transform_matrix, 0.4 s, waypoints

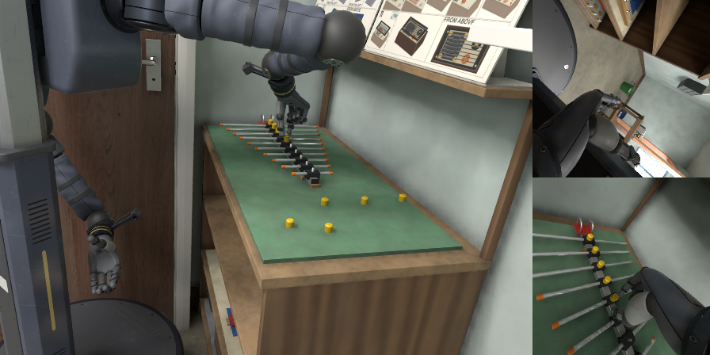R 517 -247 874, 0 0 -100, 100 0 0, 12, tips 15 28 125, 15 65 126, 7 44 69, -10 41 61, -22 40 55. L 0 -103 621, -67 -57 48, 5 61 79, 96, tips 15 12 123, 21 -106 124, 4 -106 125, -13 -107 122, -28 -104 102. Base. Camera -488 -865 1217, 77 51 -38, 58 -81 9
right matrix: -0.002 1.000 0.002 0.517 1.000 0.002 0.003 -0.247 0.003 0.002 -1.000 0.874; gripper: 0.012; thumb: 0.015 0.028 0.125; index: 0.015 0.065 0.126; middle: 0.007 0.044 0.069; ring: -0.010 0.041 0.061; little: -0.022 0.040 0.055
left matrix: 0.742 0.048 -0.669 0.000 -0.551 0.612 -0.568 -0.103 0.382 0.789 0.480 0.621; gripper: 0.096; thumb: 0.015 0.012 0.123; index: 0.021 -0.106 0.124; middle: 0.004 -0.106 0.125; ring: -0.013 -0.107 0.122; little: -0.028 -0.104 0.102
base: 0.000 0.000 0.000

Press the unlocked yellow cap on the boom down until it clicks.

right matrix: 0.005 1.000 0.002 0.509 1.000 -0.005 0.001 -0.248 0.001 0.002 -1.000 0.860; middle: 0.006 0.044 0.073; ring: -0.009 0.040 0.065; little: -0.021 0.039 0.059
left matrix: 0.742 0.047 -0.669 0.000 -0.551 0.612 -0.568 -0.103 0.382 0.789 0.480 0.621
base: -0.001 0.000 0.000
